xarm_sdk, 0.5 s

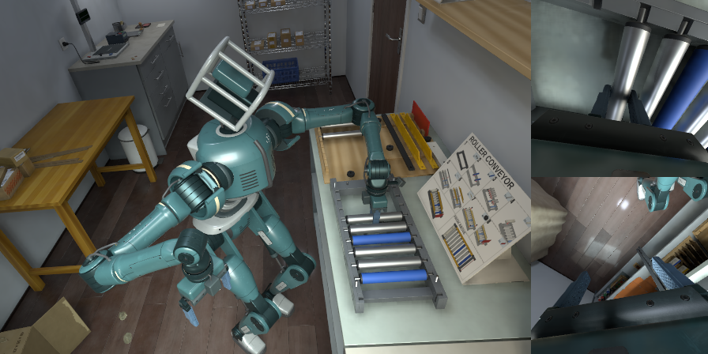R 278 -420 202, 0 0 -100, 0 100 0, 110. L 447 199 54, 1 1 -100, 59 -80 0, 31. Base. Camera 770 -695 972, -53 59 -61, 79 60 -12
right.set_servo_cartesian([278.4, -419.8, 201.6, 180.0, 0.0, -180.0])
right.set_gripper_position(850)
left.set_servo_cartesian([447.1, 199.2, 53.8, -180.0, -0.5, 36.4])
left.set_gripper_position(239)
base.move(0.0, 0.0, 0.0)

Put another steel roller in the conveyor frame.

right.set_servo_cartesian([278.5, -419.8, 201.7, 180.0, 0.0, -180.0])
left.set_servo_cartesian([447.0, 199.3, 65.4, -179.9, -0.5, 36.4])
left.set_gripper_position(355)
